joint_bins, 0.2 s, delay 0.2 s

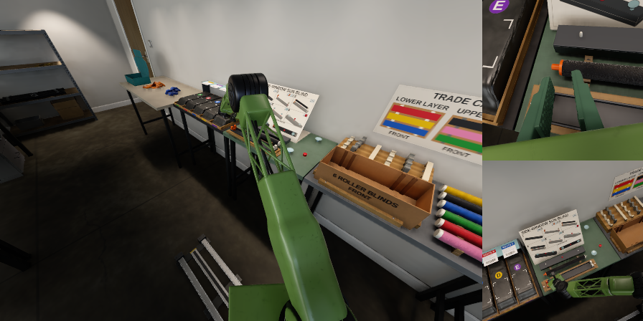R joints -14 54 69 113 -36 91, 1185 151 1006, 66 -39 -64, -47 -88 5, 25. Torso joints 626. Base. Camera 25 191 1558, 77 -3 -63, -4 -100 0

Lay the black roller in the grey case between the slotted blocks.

136 120 143 105 159 128 115 128 128 128 128
